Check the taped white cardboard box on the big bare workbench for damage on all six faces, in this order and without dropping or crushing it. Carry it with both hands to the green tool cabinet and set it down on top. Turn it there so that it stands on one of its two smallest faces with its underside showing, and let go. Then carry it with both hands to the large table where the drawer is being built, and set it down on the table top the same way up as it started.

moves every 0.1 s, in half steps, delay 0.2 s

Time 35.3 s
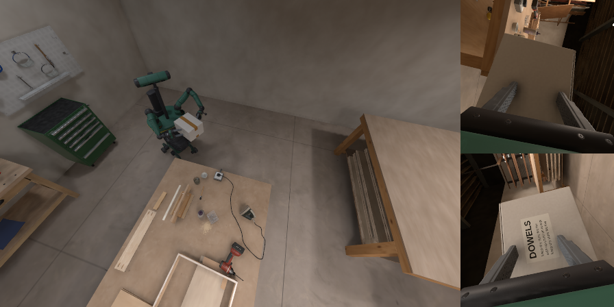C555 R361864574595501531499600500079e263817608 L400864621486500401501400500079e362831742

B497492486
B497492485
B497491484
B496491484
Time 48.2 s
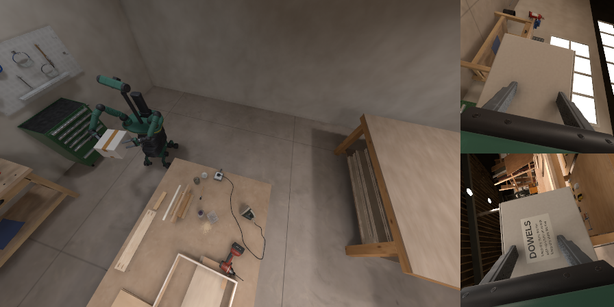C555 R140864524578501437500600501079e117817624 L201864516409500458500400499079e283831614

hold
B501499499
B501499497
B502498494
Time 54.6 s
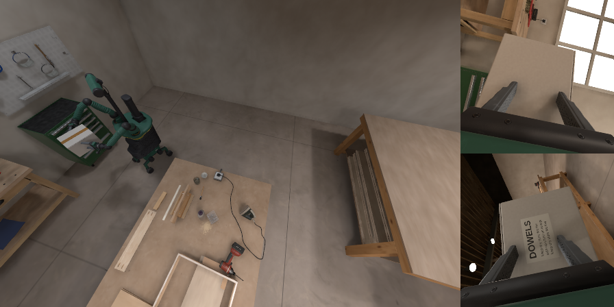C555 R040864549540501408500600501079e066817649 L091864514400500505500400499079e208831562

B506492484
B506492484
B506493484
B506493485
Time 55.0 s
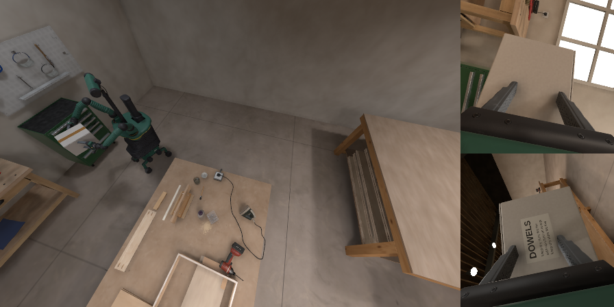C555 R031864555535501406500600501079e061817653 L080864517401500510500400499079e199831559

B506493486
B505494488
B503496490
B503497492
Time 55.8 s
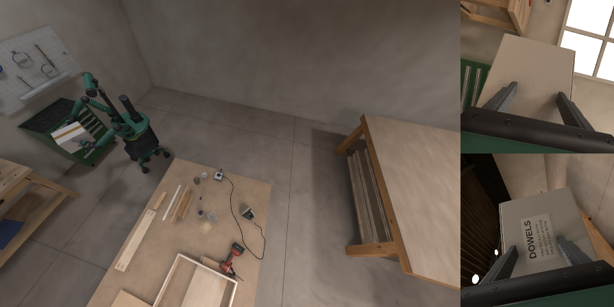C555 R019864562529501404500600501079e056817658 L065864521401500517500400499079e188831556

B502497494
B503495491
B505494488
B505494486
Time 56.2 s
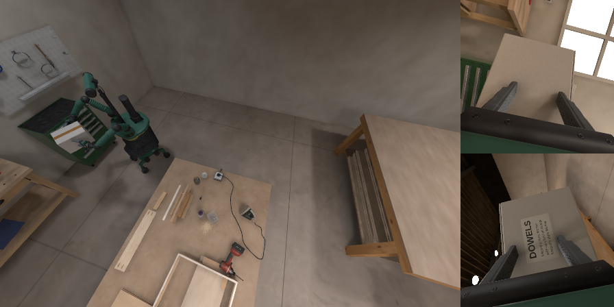C555 R017864564528501404500600501079e055817660 L062864522402500518500400499079e184831555

B505493485
B506492485
B506492485
B506493485
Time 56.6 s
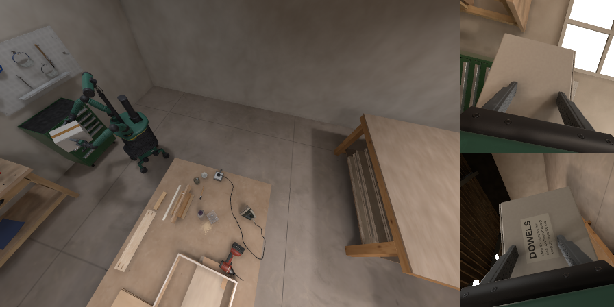C555 R009864570523501403500600501079e051817664 L053864526403500522500400499079e176831553

B506494486
B505494487
B503495490
B502497493
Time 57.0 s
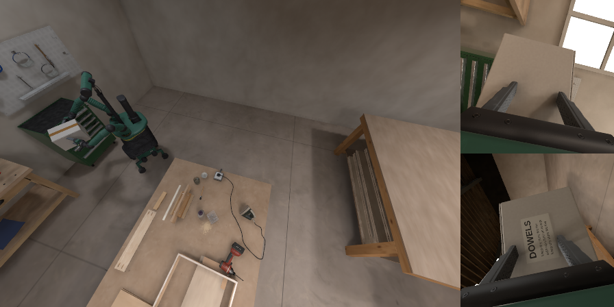C555 R001864576519501402500600501079e048817668 L043864530404500527499400499079e168831552

B502498496
hold
hold
hold
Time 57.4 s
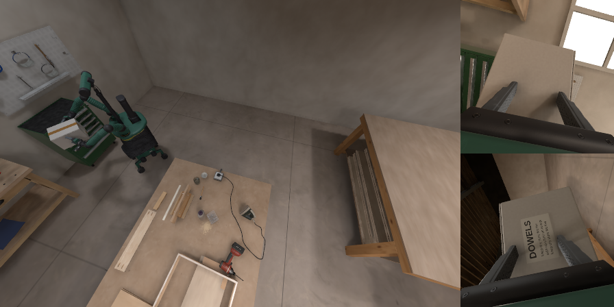C555 R000864579517501401500600501079e047817669 L039864533404500528499400499079e165831552

hold
hold
hold
hold
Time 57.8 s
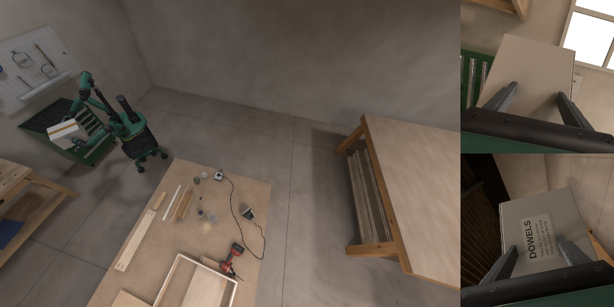C555 R000864579517501401500600501079e047817669 L039864532404500528500400499079e165831552

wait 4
B501500498
B503500495
B504500493
B505501491
B507501488
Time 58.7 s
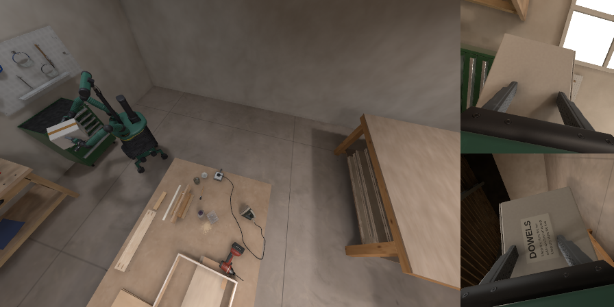C555 R000864579516501401500600501079e046817669 L038864533404500529500400499079e163831551

B508501487
B509500486
B509500484
B509501483
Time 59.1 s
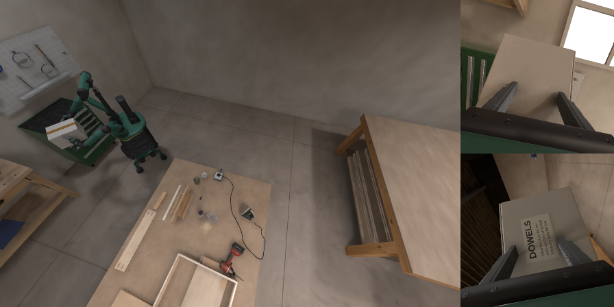C555 R000864582513501401500600501079e045817670 L031864534406500533499400499079e157831547

B510501484
B510501484
B509500485
B508500486
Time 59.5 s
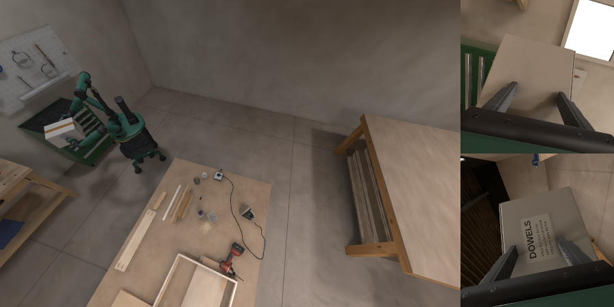C555 R000864586507501400500600501079e043817671 L022864536407500538499400499079e148831542

B507501488
B506501490
B505500491
B503500494
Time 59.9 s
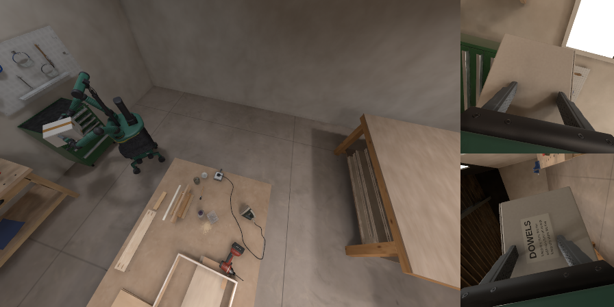C555 R000864589503501400500600501079e041817672 L015864538409500541499400499079e142831539

B502500497
hold
B501500498
B502501495
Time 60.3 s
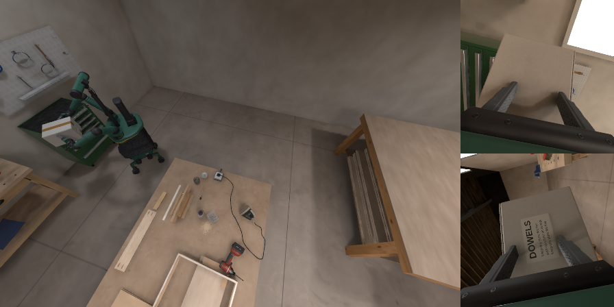C555 R000864591502501400500600501079e041817673 L012864539410500543499400499079e140831539

B504501493
B506500491
B507500488
B508501486
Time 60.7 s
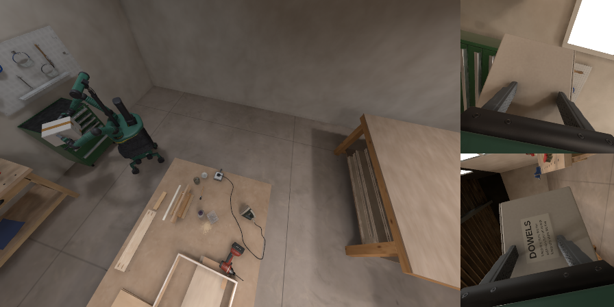C555 R000864592500501400500600501079e040817673 L010864540410500544499400499079e136831537

B509501485
B509500484
B509500484
B510501484
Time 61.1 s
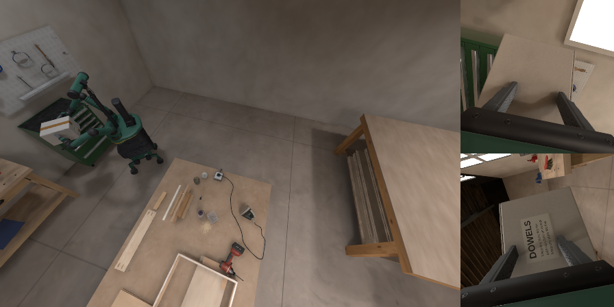C555 R000864596496501400500600501079e038817675 L002864542412500548499400499079e128831534

B510501484
B509501485
B508501486
B507500488
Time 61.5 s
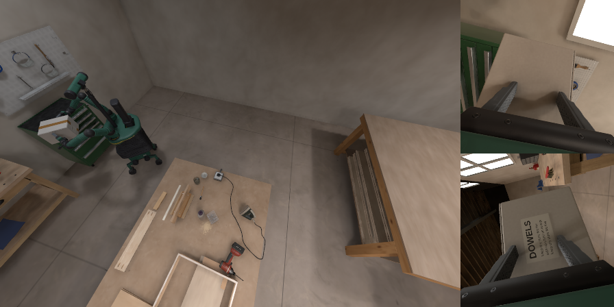C555 R000864601491501400501600501079e036817676 L000864546415500552499400499079e119831531

B506500490
B504500492
B503500495
B502500497
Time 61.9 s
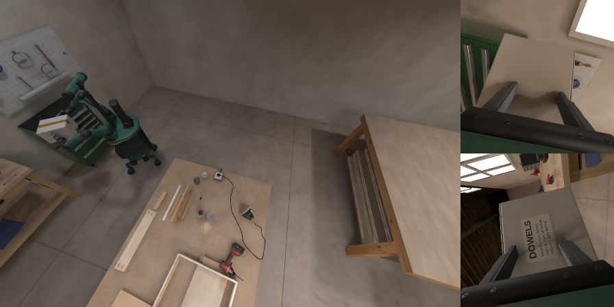C555 R000864605487501401501600501079e036817677 L000864548417500555499400499079e114831530

hold
B501501498
B503501495
B505500492
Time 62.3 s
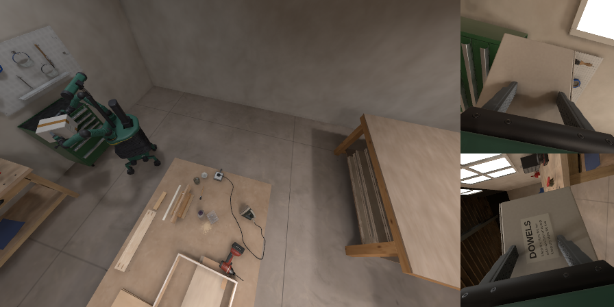C555 R000864606486501401501600501079e035817677 L000864549417500556499400499079e112831529

B506500490
B507500488
B508501486
B509501485
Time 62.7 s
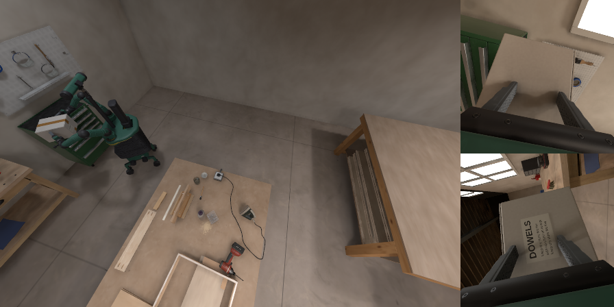C555 R000864608484501401501600501079e034817678 L000864551419500558499400499079e107831528

B509501484
B509500484
B509500484
B509501484
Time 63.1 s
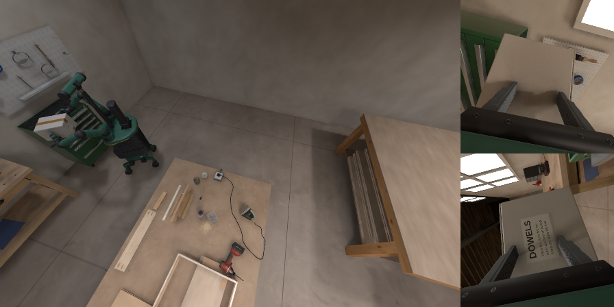C555 R000864613479501402501600501079e033817680 L000864555422500562499400499079e098831526

B509501485
B508501487
B507500488
B506500490
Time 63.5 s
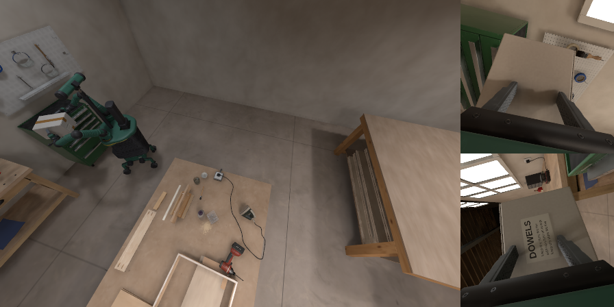C555 R000864619474501403501600500079e031817681 L000864560425500566499400499079e089831525

B504500493
B503501495
hold
B501500499
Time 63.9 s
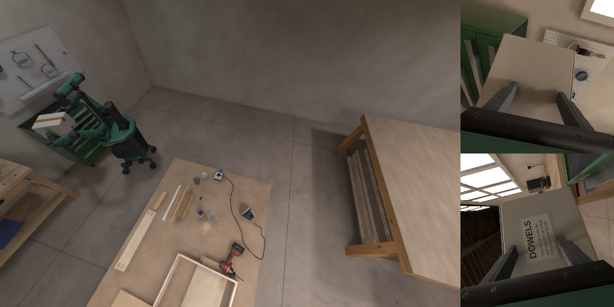C555 R000864622472501404501600500079e031817682 L000864563427500568499400499079e085831525

B501500497
B503500494
B505500492
B506500490
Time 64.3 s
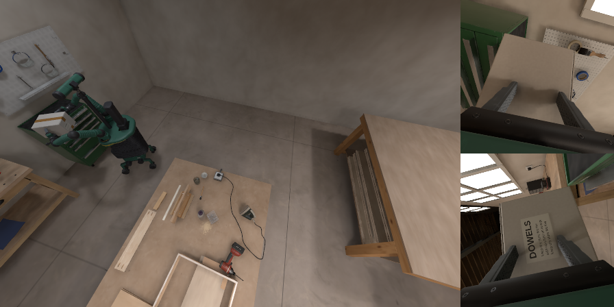C555 R000864623471501404501600501079e030817683 L000864564427500569499400499079e083831524

B507501487
B508501486
B509501485
B510500484
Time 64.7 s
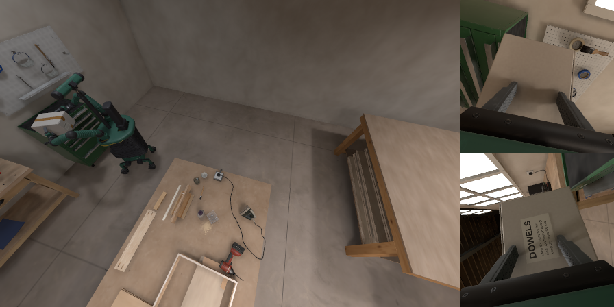C555 R000864628468501405501600500079e029817684 L000864568430500571499400499079e076831524

B510500484
B509501484
B509501484
B509501485
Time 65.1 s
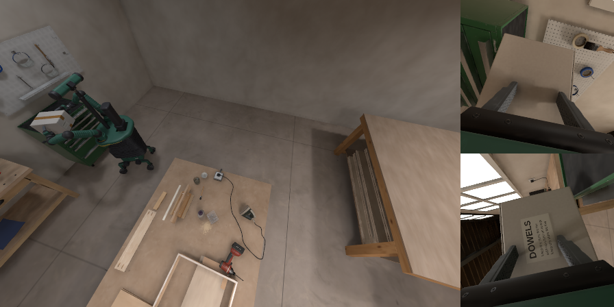C555 R000864634463501407501600500079e028817686 L000864573433500574499400499079e067831524

B508501487
B506500489
B505500490
B504500493
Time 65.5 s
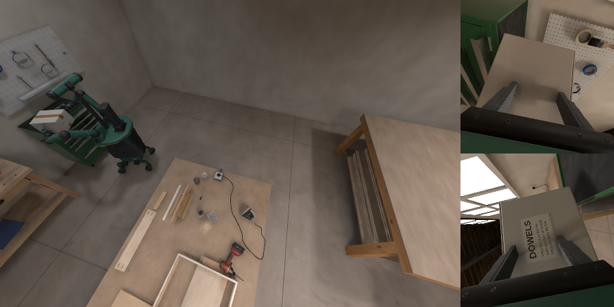C555 R000864639459501409501600500079e027817687 L000864578436500577499400499079e059831524

B503500496
hold
B501501498
B502501496
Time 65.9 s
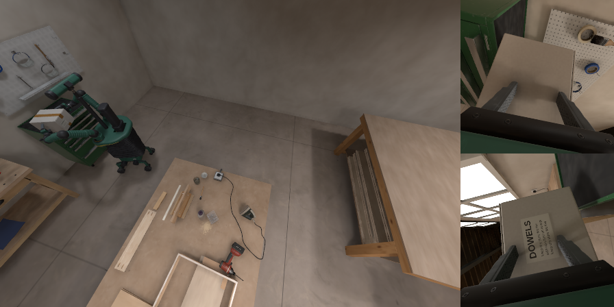C555 R000864642457501410501600500079e027817688 L000864581438500578499400499079e056831524

B503500494
B505500492
B506500490
B507500487
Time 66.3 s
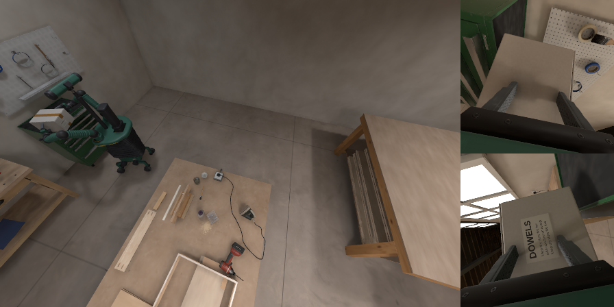C555 R000864643456501410501600501079e026817689 L000864582439500579499400499079e053831524

B508501486
B509501485
B510501484
B510501484
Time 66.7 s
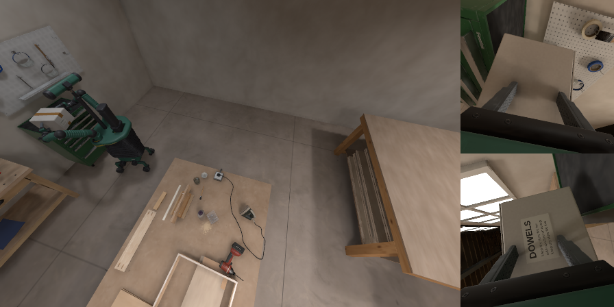C555 R000864649452501412501600500079e026817691 L000864588442500582499400500079e045831525

B509501484
B509500484
B509500485
B508500487
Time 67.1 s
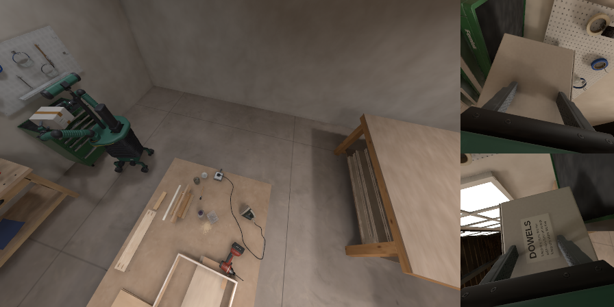C555 R000864656448501415501600500079e025817693 L000864594446500584499400499079e036831526

B506501489
B505501491
B504500493
B503500496
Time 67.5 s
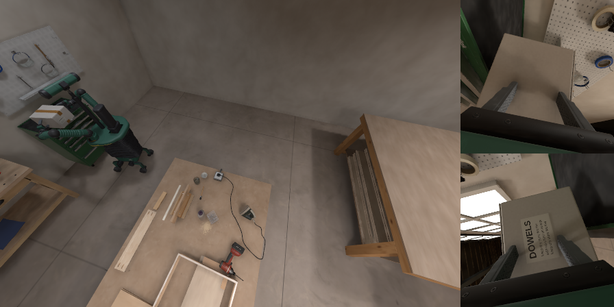C555 R000864661445501417501600500079e024817694 L000864600450500586499400500079e029831527

B501500498
B501500498
B502500496
B503501494
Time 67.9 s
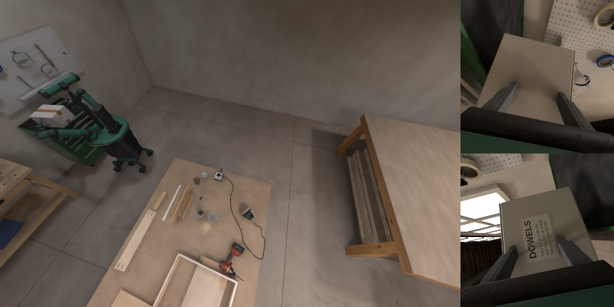C555 R000864663444501417501600500079e024817695 L000864602451500587499400500079e027831528

B505501492
B507500489
L512486536 B508500487
B508501486
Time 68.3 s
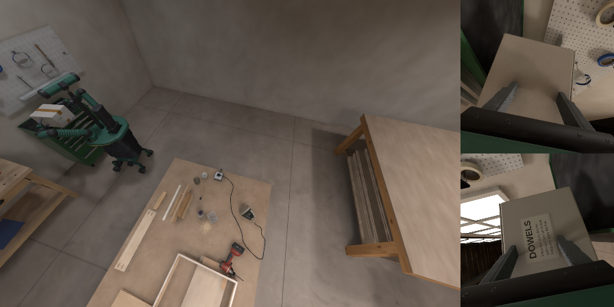C555 R000864666442501418501600500079e023817696 L000864604453500588499400500079e023831529

B509501485
B509500484
B509500483
B510501484
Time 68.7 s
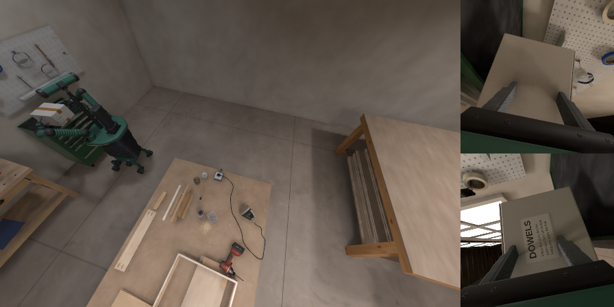C555 R000864672438501421501600500079e023817698 L000864611457500590499400500079e014831531

B509501485
B508501486
B508501487
B507500489
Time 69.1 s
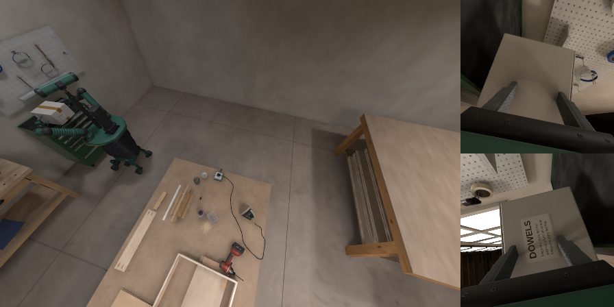C555 R000864680435501424501600500079e022817700 L000864619461500592499400500079e006831534

B505500491
B503500493
B502500496
hold
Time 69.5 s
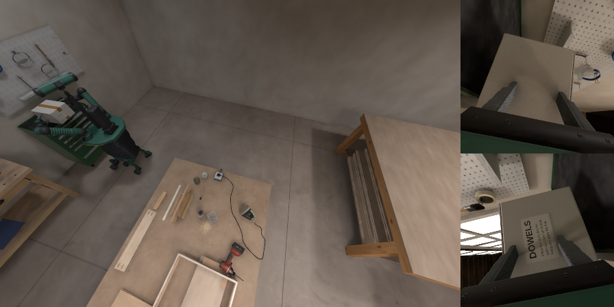C555 R000864684432501426501600500079e022817701 L000864624464500593499400500079e001831536

B501500498
B503501495
B505501491
B507500489
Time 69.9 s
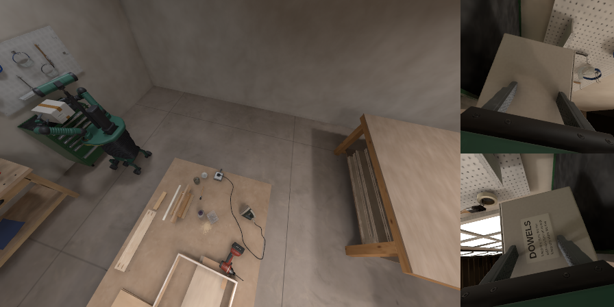C555 R000864686432501427501600500079e022817702 L000864625465500594499400500079e000831536

B508500487
B509501485
B509501484
B509501485
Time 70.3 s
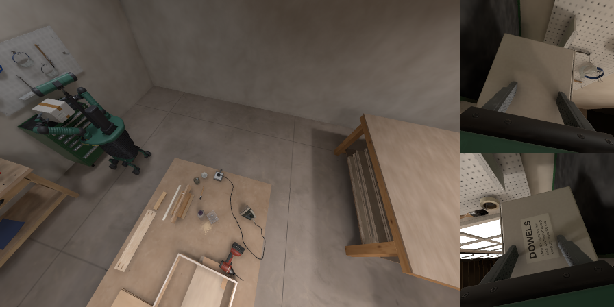C555 R000864691429501430501600500079e022817703 L000864631468500595499400500079e000831539

B508501486
B507500487
B506500489
B505500492
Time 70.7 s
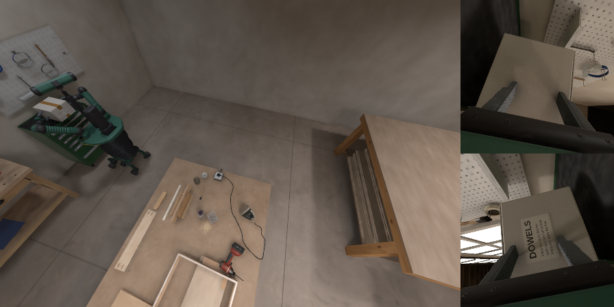C555 R000864698426501433501600500079e021817705 L000864639473500596499400500079e000831543

hold
hold
hold
hold
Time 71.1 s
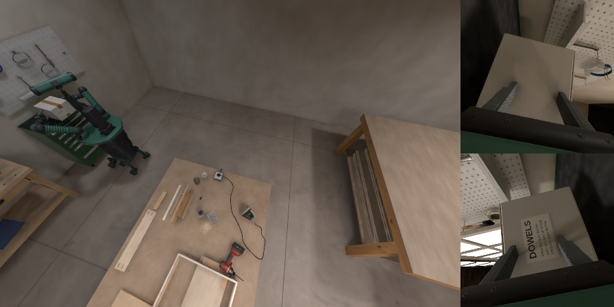C555 R000864701425501434501600500079e021817706 L000864642475500597499400500079e000831544

hold
hold
hold
hold
